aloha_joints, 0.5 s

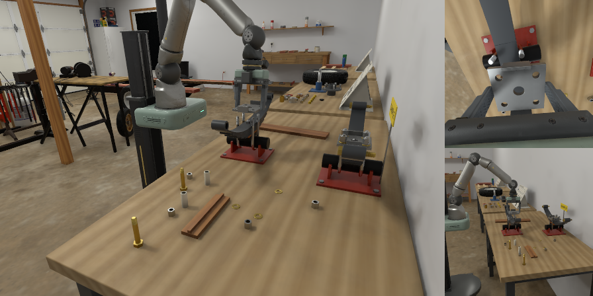R joints 18 24 1 106 -11 49 87, 505 -180 997, -1 -14 -99, 99 -13 1, 88. Torso joints 534. Base. Camera 825 -1080 1216, -40 84 -37, 91 42 -3
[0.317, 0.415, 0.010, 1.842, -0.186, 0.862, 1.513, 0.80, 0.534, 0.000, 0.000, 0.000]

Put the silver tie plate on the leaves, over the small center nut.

[0.301, 0.394, 0.031, 1.923, -0.208, 0.802, 1.460, 0.71, 0.534, 0.000, 0.000, 0.000]
